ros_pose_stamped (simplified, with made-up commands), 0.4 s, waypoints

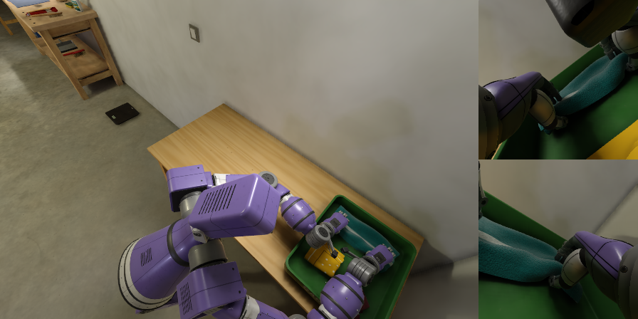R 773 -240 835, 46 7 -88, 88 12 47, 37, tips 15 21 124, 21 73 125, 4 72 125, -13 73 122. L 692 -86 833, 44 14 -89, -84 -27 -46, 37, tips 15 -21 124, 21 -72 125, 4 -73 125, -13 -73 122. Base. Camera 118 -285 1778, 21 58 -79, 95 -31 3
right_pose: {position: {x: 0.7729, y: -0.2397, z: 0.8346}, orientation: {x: 0.638, y: 0.731, z: 0.183, w: 0.157}}
right_gripper: {position: 0.0366}
right_thumb: {thumb_x: 0.0154, thumb_y: 0.0209, thumb_z: 0.1242}
right_index: {index_x: 0.0211, index_y: 0.0726, index_z: 0.1253}
right_middle: {middle_x: 0.0041, middle_y: 0.0725, middle_z: 0.1253}
right_ring: {ring_x: -0.0127, ring_y: 0.0734, ring_z: 0.1217}
left_pose: {position: {x: 0.6920, y: -0.0861, z: 0.8329}, orientation: {x: -0.785, y: 0.572, z: -0.140, w: 0.194}}
left_gripper: {position: 0.0368}
left_thumb: {thumb_x: 0.0151, thumb_y: -0.0208, thumb_z: 0.1242}
left_index: {index_x: 0.0210, index_y: -0.0724, index_z: 0.1254}
left_middle: {middle_x: 0.0040, middle_y: -0.0728, middle_z: 0.1249}
left_ring: {ring_x: -0.0126, ring_y: -0.0726, ring_z: 0.1216}
base: {forward: 0.0000, left: 0.0000, turn_left: 0.000}

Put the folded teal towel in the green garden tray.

right_pose: {position: {x: 0.7678, y: -0.2425, z: 0.9006}, orientation: {x: 0.640, y: 0.734, z: 0.172, w: 0.148}}
right_gripper: {position: 0.0363}
right_thumb: {thumb_x: 0.0153, thumb_y: 0.0212, thumb_z: 0.1242}
right_index: {index_x: 0.0211, index_y: 0.0724, index_z: 0.1253}
right_middle: {middle_x: 0.0040, middle_y: 0.0732, middle_z: 0.1254}
right_ring: {ring_x: -0.0122, ring_y: 0.0736, ring_z: 0.1210}
left_pose: {position: {x: 0.6869, y: -0.0889, z: 0.8989}, orientation: {x: -0.788, y: 0.574, z: -0.131, w: 0.181}}
left_gripper: {position: 0.0366}
left_thumb: {thumb_x: 0.0149, thumb_y: -0.0210, thumb_z: 0.1242}
left_index: {index_x: 0.0211, index_y: -0.0731, index_z: 0.1253}
left_middle: {middle_x: 0.0041, middle_y: -0.0731, middle_z: 0.1249}
left_ring: {ring_x: -0.0122, ring_y: -0.0728, ring_z: 0.1215}
base: {forward: -0.0001, left: 0.0000, turn_left: 0.000}
